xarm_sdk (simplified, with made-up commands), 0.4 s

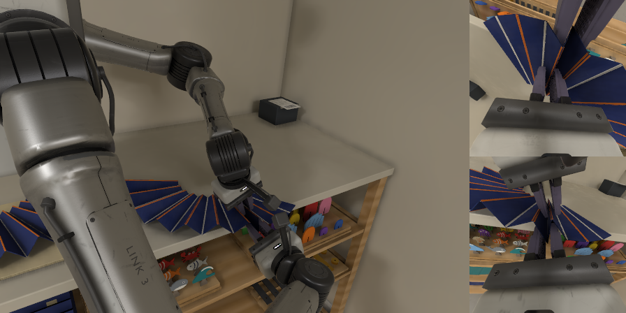R 393 -213 845, 5 100 -1, 93 -4 37, 12. L 395 -151 871, 39 15 -91, -92 -1 -39, 12. Base. Camera 19 -650 1315, 50 73 -46, 84 -54 7
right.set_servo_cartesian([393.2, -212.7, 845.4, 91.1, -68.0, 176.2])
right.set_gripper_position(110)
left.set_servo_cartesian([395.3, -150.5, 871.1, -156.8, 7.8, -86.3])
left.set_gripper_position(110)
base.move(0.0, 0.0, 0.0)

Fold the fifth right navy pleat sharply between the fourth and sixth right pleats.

right.set_servo_cartesian([385.7, -211.8, 845.3, 90.9, -67.9, 174.8])
right.set_gripper_position(59)
left.set_servo_cartesian([390.2, -149.7, 871.1, -156.7, 7.9, -87.4])
left.set_gripper_position(60)
base.move(-0.1, 0.0, 0.0)
